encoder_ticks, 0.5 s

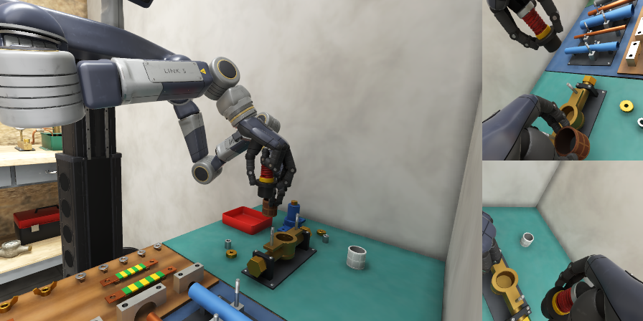R joints 14 79 -80 90 50 -77 54, 529 41 225, 0 0 -100, 94 35 0, 41, tips 14 16 124, 24 72 125, 6 73 125, -10 43 56, -22 42 51. L joints 40 24 -33 104 40 -94 -35, 469 194 133, 0 0 -100, -73 68 0, 35, tips 15 -21 124, 24 -72 125, 6 -72 125, -10 -42 58, -22 -41 52. Torso joints 646. Base. Camera 757 -442 353, -52 84 -16, 84 53 5
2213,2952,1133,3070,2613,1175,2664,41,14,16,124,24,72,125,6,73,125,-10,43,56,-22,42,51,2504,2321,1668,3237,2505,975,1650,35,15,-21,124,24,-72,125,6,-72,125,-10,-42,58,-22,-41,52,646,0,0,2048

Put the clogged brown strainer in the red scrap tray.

2212,2953,1133,3070,2613,1174,2664,27,16,38,120,23,62,123,6,63,122,-11,43,56,-22,42,51,2614,2330,1691,3219,2664,802,1367,21,16,-39,120,23,-63,123,6,-63,122,-11,-43,56,-22,-42,51,646,0,0,2048
